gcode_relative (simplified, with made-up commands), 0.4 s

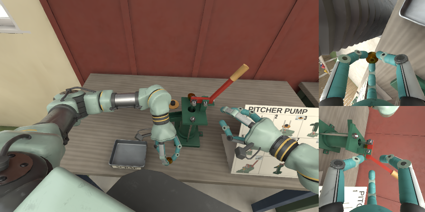R 472 -25 282, 53 81 -26, 52 -7 85, 43, tips 0 -30 146, 26 15 147, -26 15 146. L 330 114 101, -43 -39 -81, 17 85 -50, 24, tips 0 20 146, 17 -9 146, -18 -10 146. Base. Head 26 48. Camera 97 34 674, 60 29 -75, 44 -90 0

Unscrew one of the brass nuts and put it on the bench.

T1 G91 G1 X-30.0 Y33.8 Z-11.7 A8.6 B13.9 C7.2 S43.7
T2 G91 G1 X1.8 Y9.2 Z37.4 A-13.3 B11.3 C8.6 S9.3
